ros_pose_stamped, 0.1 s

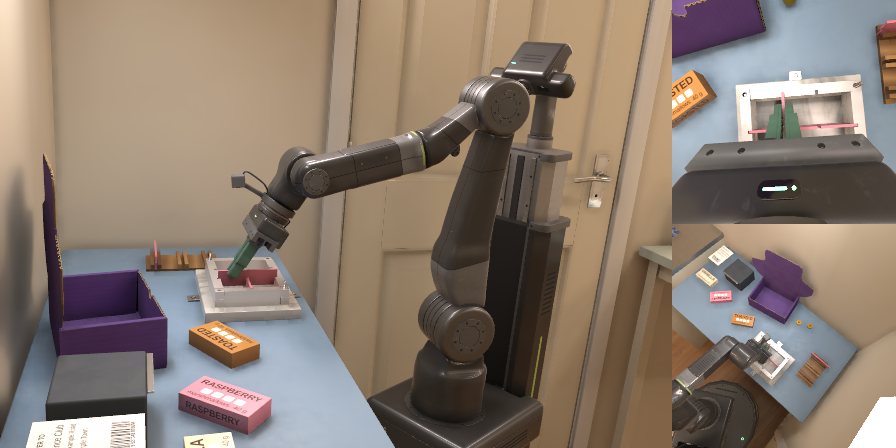R 411 -260 65, 46 -25 -85, -48 -88 0, 3. Base. Camera 1125 685 487, -69 -67 -26, -71 70 7
pose: {position: {x: 0.4110, y: -0.2603, z: 0.0649}, orientation: {x: 0.932, y: -0.239, z: 0.264, w: 0.067}}
gripper: {position: 0.0030}
base: {forward: 0.0000, left: 0.0000, turn_left: 0.000}

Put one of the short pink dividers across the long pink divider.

pose: {position: {x: 0.4113, y: -0.2597, z: 0.0599}, orientation: {x: 0.932, y: -0.239, z: 0.264, w: 0.067}}
gripper: {position: 0.0000}
base: {forward: 0.0000, left: -0.0002, turn_left: 0.000}
